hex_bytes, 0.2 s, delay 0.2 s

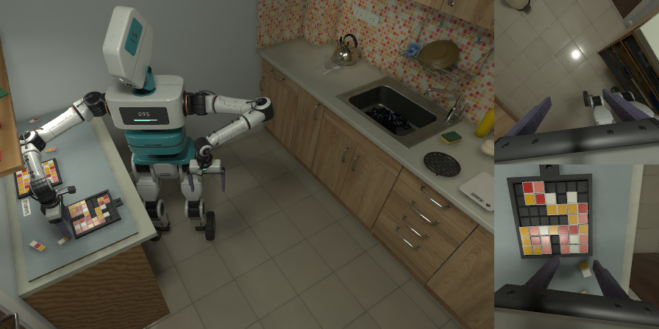R -754 1191 786, 0 100 0, 37 0 -93, 82. L -170 1150 968, 0 100 0, -100 0 -2, 128. Base. Camera 1256, 1 72 70, 100 -1 0

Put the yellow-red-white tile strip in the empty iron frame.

65996A80C7F8815BB0B3D800800800800800800000800800800
